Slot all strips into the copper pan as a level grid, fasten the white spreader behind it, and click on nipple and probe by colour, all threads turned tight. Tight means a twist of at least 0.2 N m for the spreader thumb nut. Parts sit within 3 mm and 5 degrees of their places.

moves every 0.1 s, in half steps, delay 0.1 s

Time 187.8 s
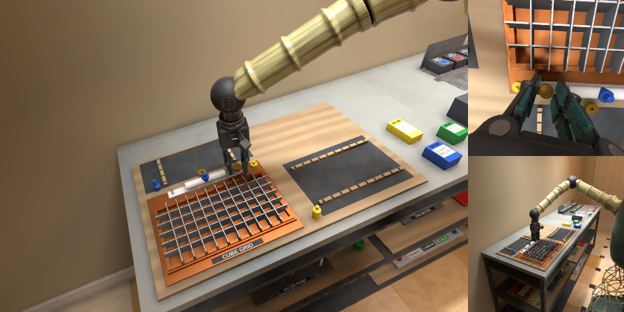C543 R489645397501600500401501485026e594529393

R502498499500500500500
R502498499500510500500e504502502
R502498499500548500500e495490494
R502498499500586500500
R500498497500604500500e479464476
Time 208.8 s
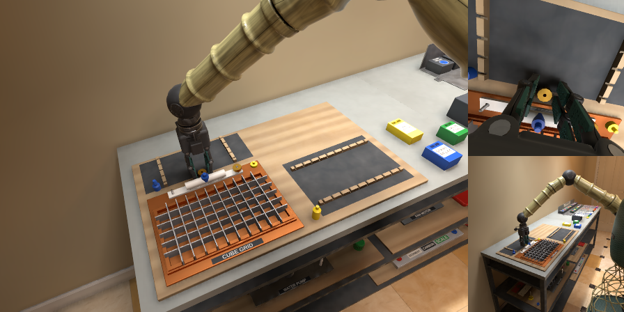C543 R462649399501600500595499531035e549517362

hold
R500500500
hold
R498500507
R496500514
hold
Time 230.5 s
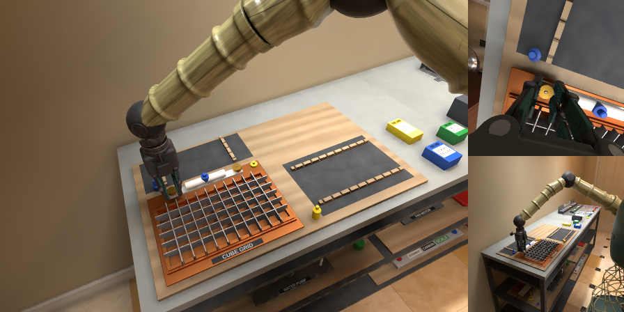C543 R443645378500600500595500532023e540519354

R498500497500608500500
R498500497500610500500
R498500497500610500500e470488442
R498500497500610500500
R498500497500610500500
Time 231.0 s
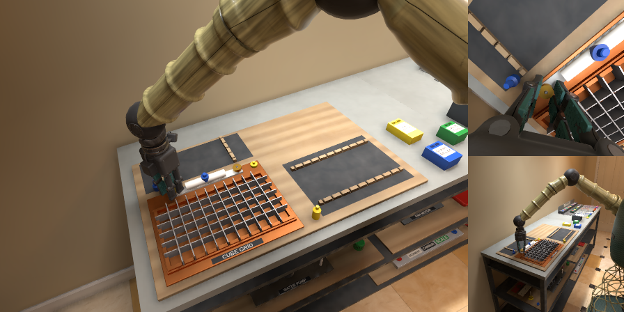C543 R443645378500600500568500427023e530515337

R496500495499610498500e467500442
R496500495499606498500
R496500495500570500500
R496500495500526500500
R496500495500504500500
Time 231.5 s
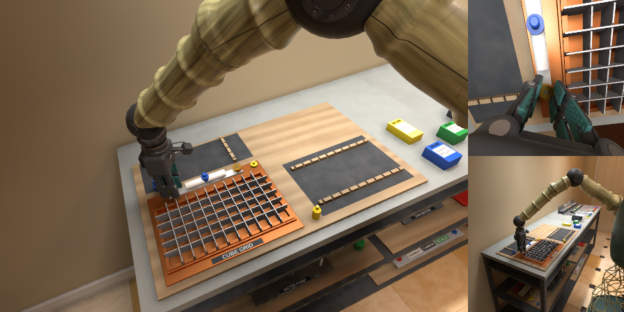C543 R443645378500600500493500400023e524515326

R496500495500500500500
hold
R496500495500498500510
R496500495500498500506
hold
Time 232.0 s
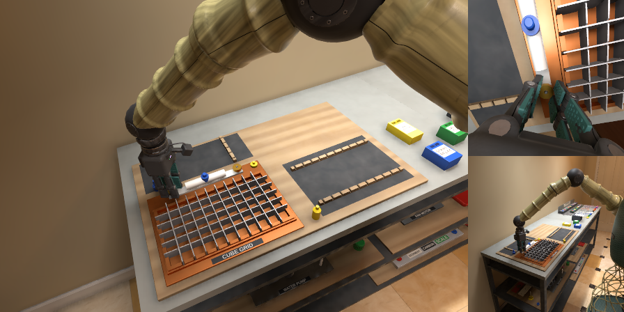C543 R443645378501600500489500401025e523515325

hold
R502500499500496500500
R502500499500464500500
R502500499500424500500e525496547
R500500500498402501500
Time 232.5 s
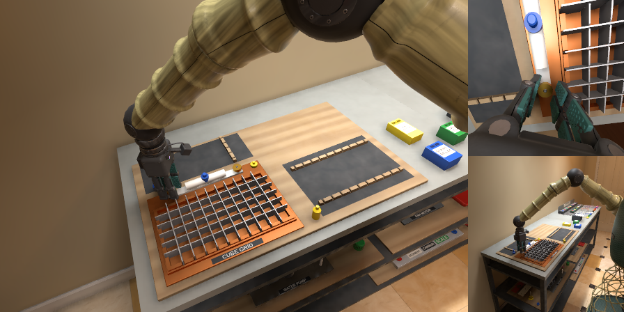C543 R443645378501600501501501400029e524515326

R500500500498398501500
R500500500500398500500
R500498500500398500500e532508556
R501498502500398500500
R501500502500398500500
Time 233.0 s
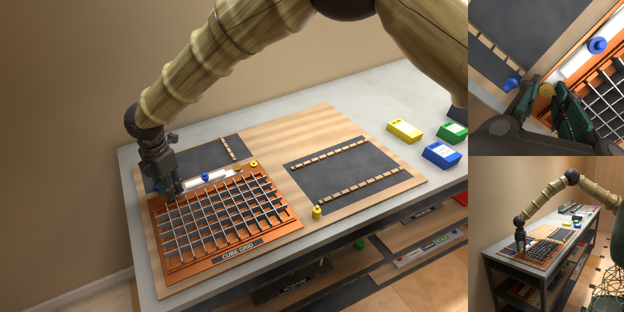C543 R443645378501600500587500451029e533516344

R502500499500400500500e529516553
R500498497500400500500
R501500502500398500500
R501502502500398500500
R500500500498398501500e527526550
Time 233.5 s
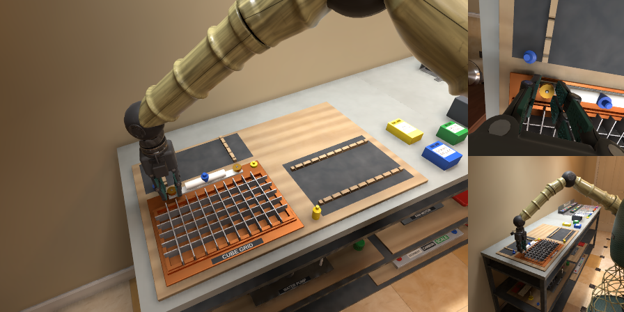C543 R443645378501600500593499536029e539520354

R502500499500398500500
R501500502500398500500e525530544
R499500498500398500500
R500500500500398500500
R500500500500400500500e523530535
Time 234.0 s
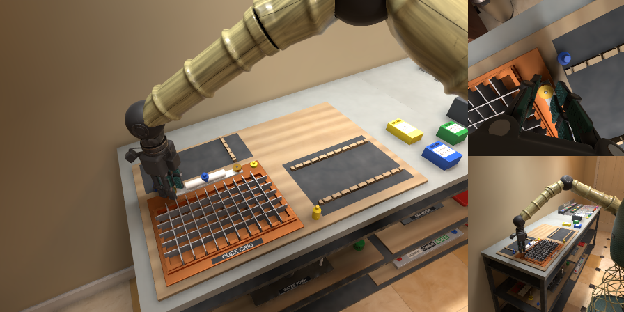C543 R443645378501600500514500599029e547528368

R502500499500398500500
R501500502500398500500
R500500500500398500500e518532529
R500500500500398500500
R502500499500398500500
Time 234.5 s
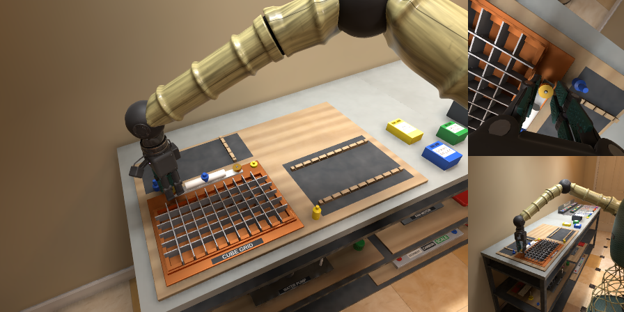C543 R443645378501600500433500574029e551535375

R500500500498398501500e516528523
R499500498500398500500
R500502500500398500500e511532520
R500500500500398500500
R502500499500402500500
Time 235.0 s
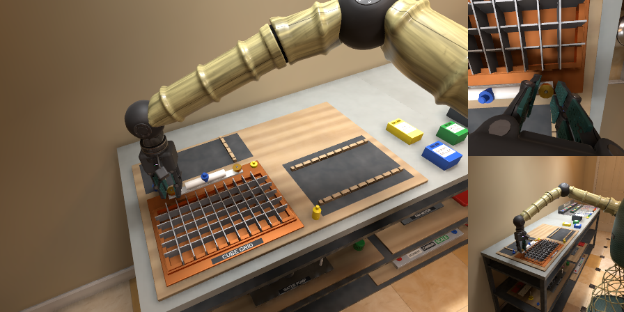C543 R443645378501600500403501477029e555545381

R502498499500434500500e509518511
R500500500498474501500
hold
R499498498500500500489
hold
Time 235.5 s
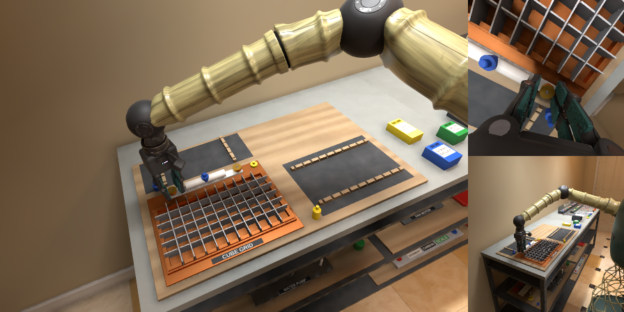C543 R443645378500600500419500441029e556547383

hold
hold
hold
hold
hold
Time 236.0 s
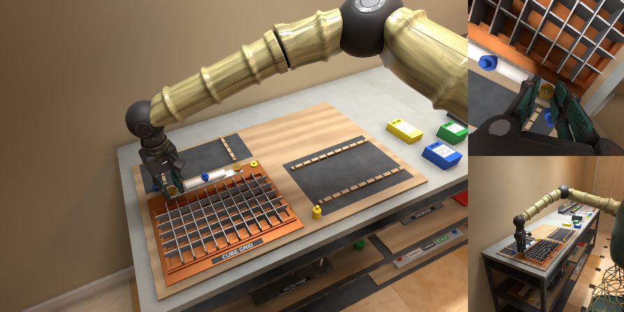C543 R443645378500600500419500441023e556547383

hold
R501500502500502500500
R500500500500536500500
R500500500500578500500
R500500500502600499500e490474485
R500500500502604499500
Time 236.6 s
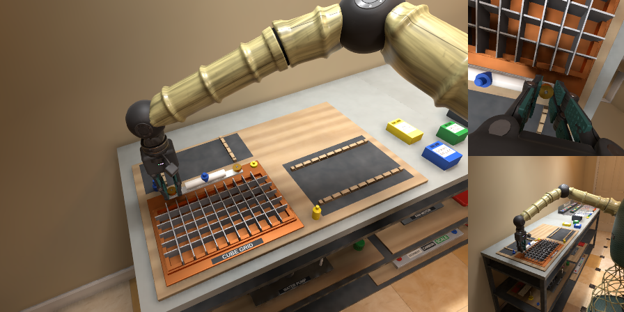C543 R443645378500600500403500476023e555545381

R500500500500604500500
R500500500500604500500e488470479
R500500500500606497500
R500500500500608497500e486472476
R500500500502610499500
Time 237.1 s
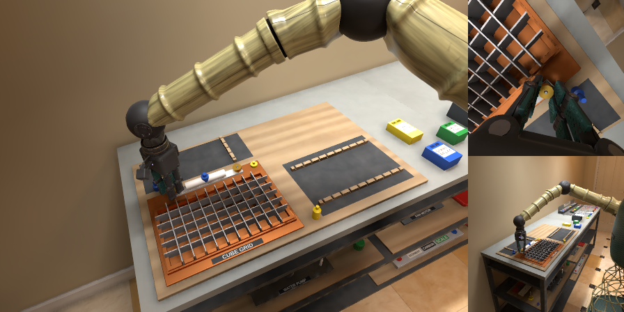C543 R443645378500600500427500569023e552537376

R500498500500610500500
R499498498500610500500e481470469
R499498498500610497500
R499498498499608498500
R499498498500610500500e479468461
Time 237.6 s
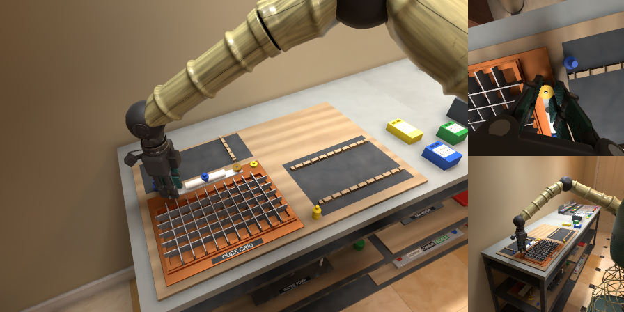C543 R443645378500600500523500597023e547528368

R499498498500610500500
R499498498500608500500
R499500498502610499500e473474453
R498500497500610497500
R498500497499608498500
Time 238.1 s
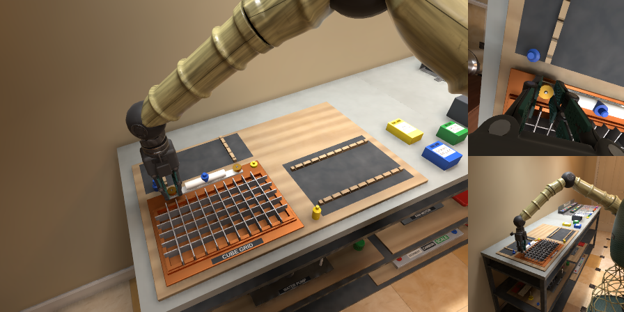C543 R443645378500600500598500519023e539519354

R498500497500608500500
R498500497500610500500e470482442
R498500497500610500500
R498500497500610500500e468490444
R496500495500610497500
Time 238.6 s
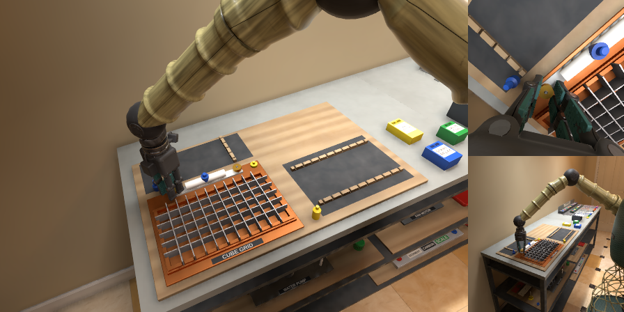C543 R443645378500600500566500425023e531515339

R496500495499610498500
R496500495500608500500e470500442
R496500495500584500500
R496500495500540500500
hold
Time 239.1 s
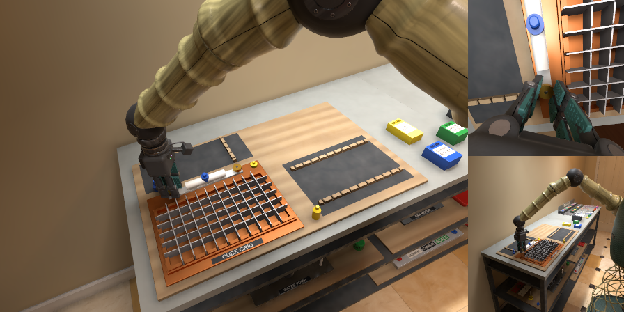C543 R443645378500600500492500400023e524515327

R496500495500500500500
hold
hold
R496500495500498500510
R496500495500498500506
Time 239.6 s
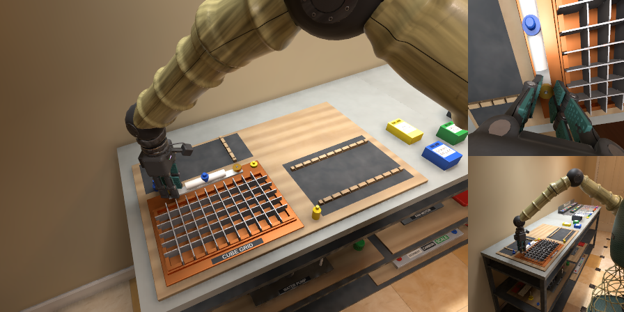C543 R443645378501600500491500400025e524515326

hold
hold
R502500499498476501500
R502500499500434500500
R500500500500404500500e528498554
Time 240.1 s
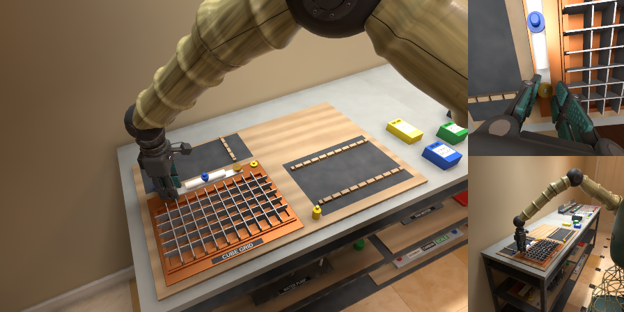C543 R443645378501600500514500401029e525515329

R500500500500396500500
R500500500498396501500
R500500500500396500500e533508558
R501498502501396502500
R501500502500396500500
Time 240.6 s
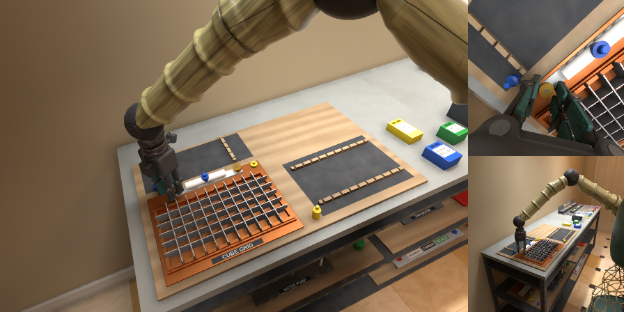C543 R443645378500600501591500458029e534516345

R500500500500396500500
R500500500500396500500e529520553
R502500499500396500500
R503500500500398500500
R500500500500398500500e527528547
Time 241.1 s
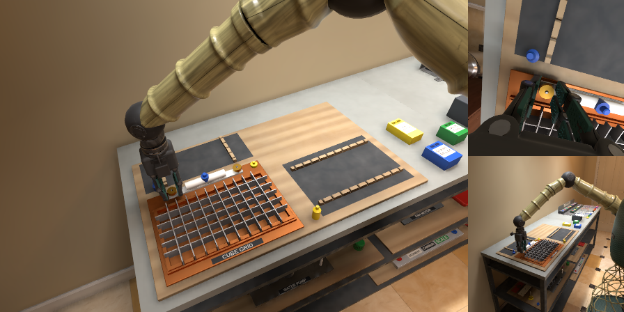C543 R443645378500600500590500544029e540520355

R499500498500396500500
R501500502500396500500
R503500500500396500500e524530540
R500500500500396500500
R500500500500398500500
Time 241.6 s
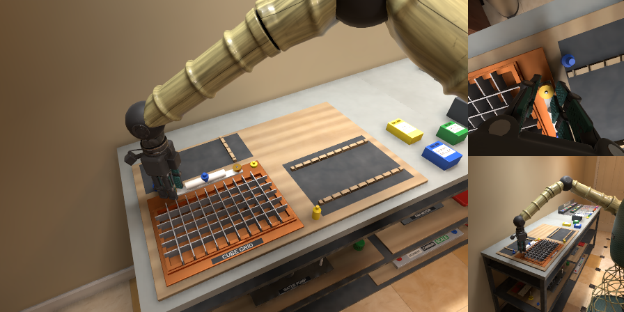C543 R443645378500600500512500599029e547528367

R500500500500396500500e519532533
R502500499500396500500
R500500500500396500500
R499500498500396500500e516532526
R502500499500396500500
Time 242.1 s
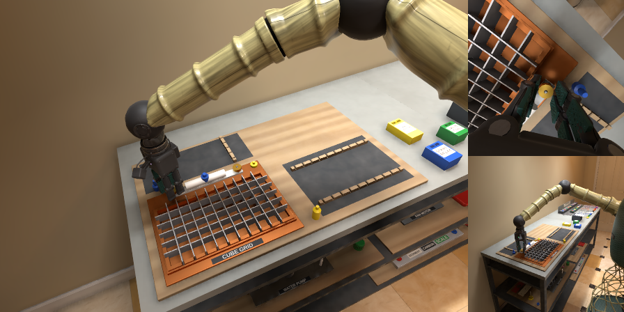C543 R443645378501600500424500565029e551536375

R501500502498396501500
R500500500500396500500e513530520
R500500500500396500500
R502502499500396500500
R500500500501396502500e510526515
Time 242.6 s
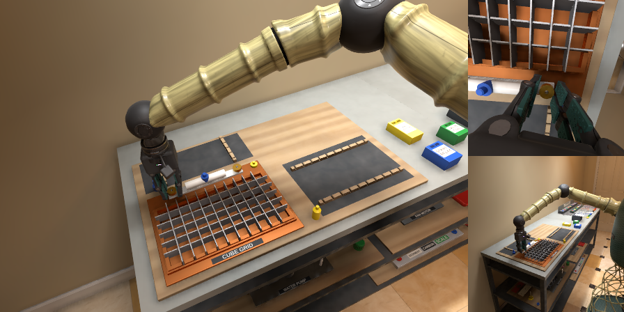C543 R443645378501600500404501471029e555544381

R499500498500420500500
R500500500500462500500
hold
hold
R502500499500500500470
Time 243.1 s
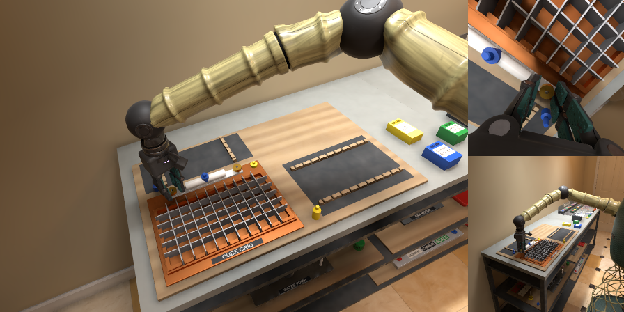C543 R443645378500600500427501431029e556548383

R500500500
hold
hold
R500500500500524500500
R500500500500566500500e495488494
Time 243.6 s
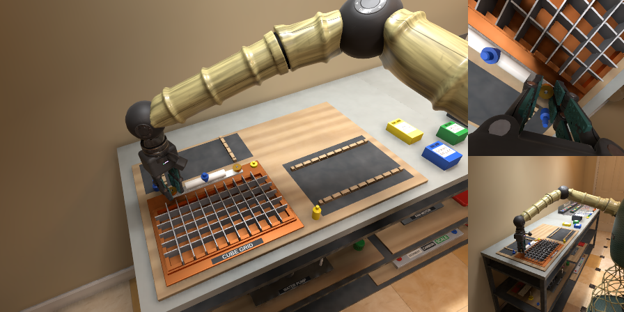C543 R443645378500600500426500433023e556548383

R500500500500596500500
R500500500500604500500
R500500500500604500500e490476485
R500500500500604500500
R500500500499604498500
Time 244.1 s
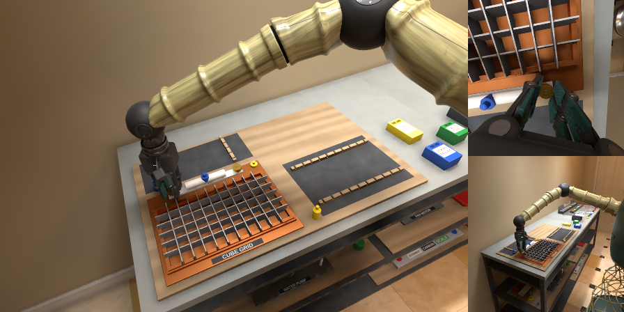C543 R443645378500600500403500526023e554541379

R500500500499606498500e488472479
R500498500500608500500
R500498500502610499500e484470474
R500498500500610497500
R499498498499608498500
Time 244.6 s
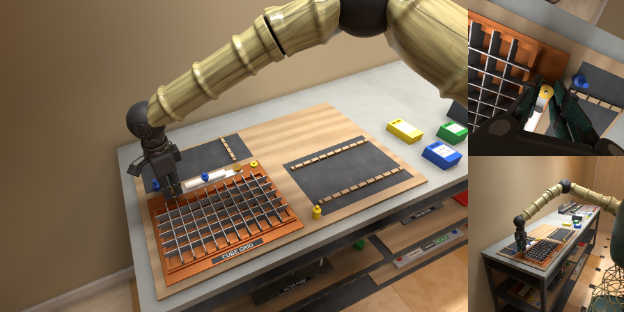C543 R443645378500600500472500596023e550533372

R499498498500608500500
R499498498500610500500e477470465
R499498498499610498500
R499498498499608498500
R499498498500608500500e475472456
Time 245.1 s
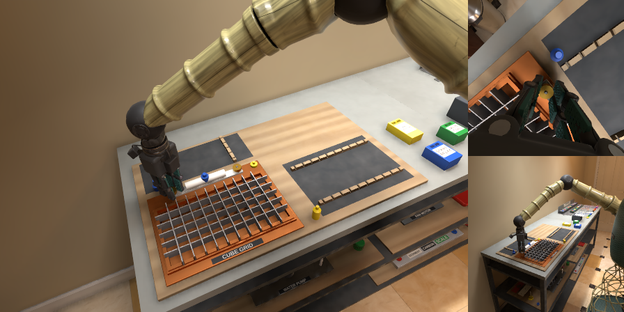C543 R443645378500600500561500579023e545525364

R499498498500610500500
R499498498500608500500e473476453
R498500497499608498500
R498500497499608498500
R498500497502610499500e469482445
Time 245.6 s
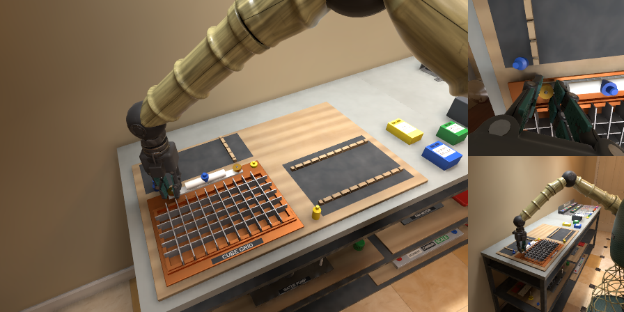C543 R443645378500600499599500489023e538519352

R498500497502612499500
R498500497500612500500
R498500497500598500500
R498500497500560500500
hold
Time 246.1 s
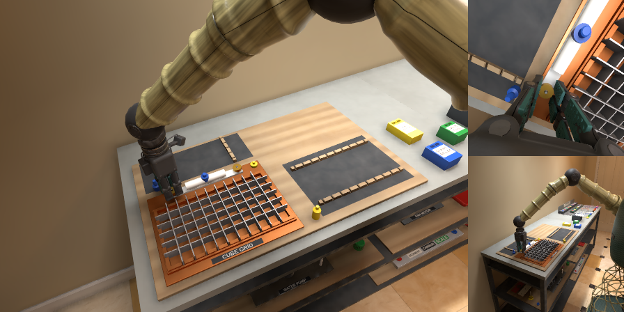C543 R443645378501600501549500413023e529515336

hold
R498500497498540501500
R498500497498572501500e484498470
R496500495500554500500
R496500495500520500500
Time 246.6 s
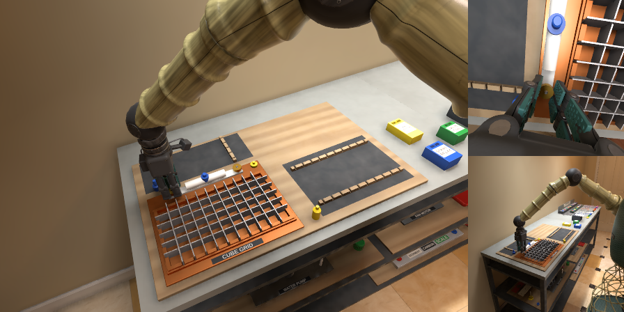C543 R443645378500600500518500402023e527515332

hold
hold
R498500497500500500510
R498500497500500500506
hold
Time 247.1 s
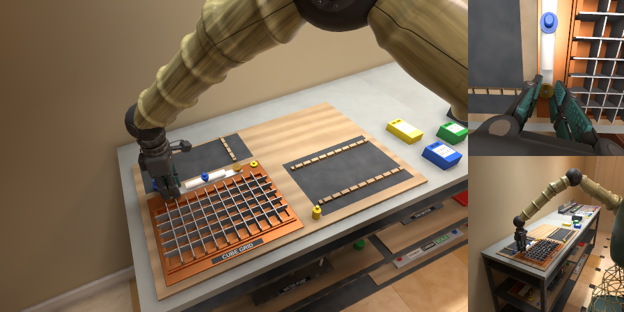C543 R443645378501600500513500401030e526515330

hold
R500490500498498501500
R497472500
R482456506500494500500
R461450515500486500500
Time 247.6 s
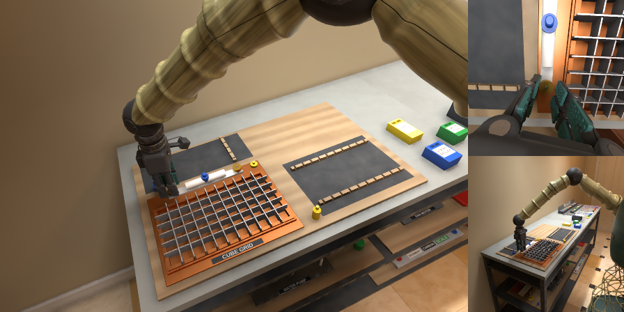C543 R442641378500600500514500401029e527513330

R440464524500482500500
R431488529500480500500
R440508524500482500500
R462518517500488500500
R482516509500494500500
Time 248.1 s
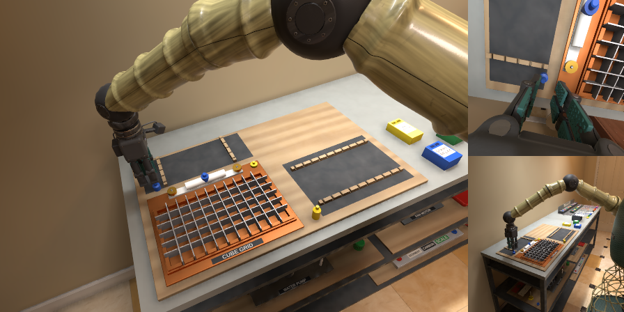C543 R427637385501600500530499405029e522523334

R492508503
hold
hold
hold
R502518499501498502500
